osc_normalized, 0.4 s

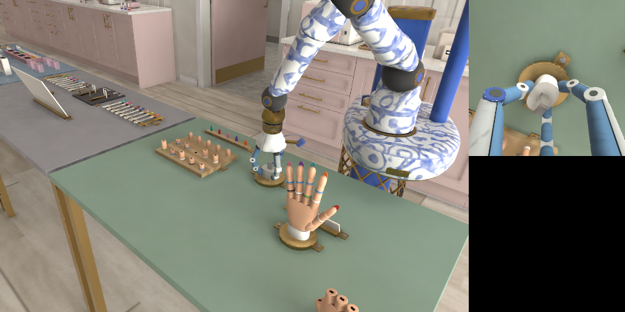R 228 -328 34, -3 0 -100, 95 -32 -3, 42, tips 0 -32 147, 25 12 146, -24 13 146. Base. Camera 1162 -100 622, -82 -31 -49, -36 93 2

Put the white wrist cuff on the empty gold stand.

[0.000, 0.000, 0.000, 0.000, 0.000, 0.000, 0.34, 0.000, -0.148, 0.052, 0.076, 0.095, 0.040, -0.094, 0.110, 0.048, 0.000, 0.000, 0.000]
